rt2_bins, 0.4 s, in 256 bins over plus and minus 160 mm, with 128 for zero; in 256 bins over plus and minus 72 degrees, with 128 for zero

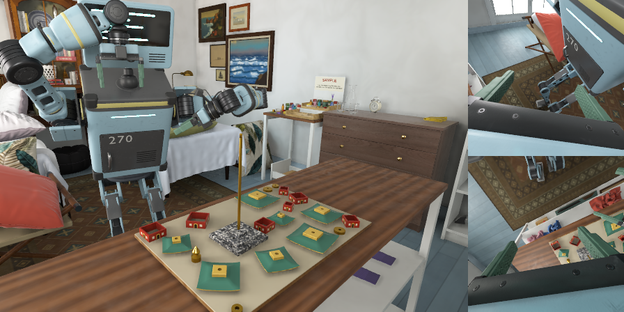R 359 -58 419, 0 0 -100, 0 100 0, 110. L 338 142 252, -43 -75 -50, -87 50 0, 110. Base. Camera 1400 -194 477, -85 45 -29, 46 89 2

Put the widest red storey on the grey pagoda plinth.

0 128 128 128 128 128 128 0 128 128 128 128 128 128 0 183 171 124
